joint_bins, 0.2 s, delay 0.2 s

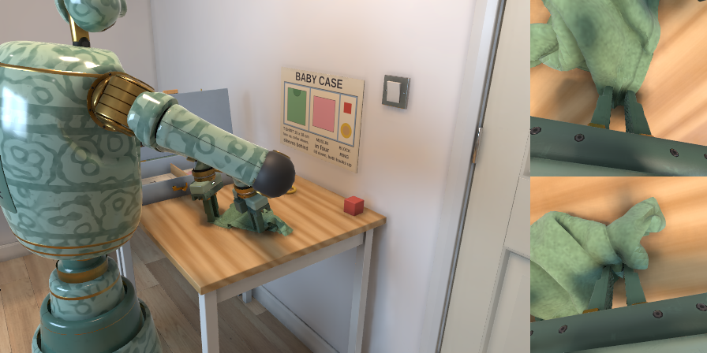R joints 64 50 -89 118 -163 88 54, 429 -210 18, 26 -1 -96, -9 -100 -2, 16. L joints 59 7 -85 97 79 -103 56, 371 -69 16, 8 -15 -99, -89 -46 0, 18. Torso joints 299. Base. Camera -266 -1053 592, 61 71 -36, 76 -65 0

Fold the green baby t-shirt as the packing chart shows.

129 126 127 127 126 131 129 26 128 128 128 128 127 128 130 27 128 128 128 128
